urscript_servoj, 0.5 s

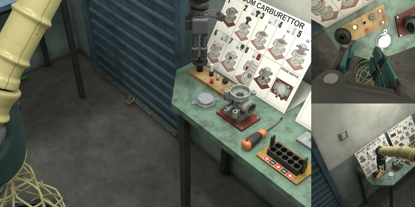R joints 141 -13 5 84 7 -56 37, 829 -47 155, -1 -1 -100, -48 -88 1, 42. Torso joints 511. Camera 175 -1190 1051, 29 70 -65, 90 -42 -5
servoj([2.4547, -0.2202, 0.0901, 1.4647, 0.1261, -0.9858, 0.6420])
rq_move(159)
set_torso([0.511])

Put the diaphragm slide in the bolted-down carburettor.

servoj([2.3212, -0.2342, 0.1690, 1.3091, 0.0357, -0.9940, 0.8208])
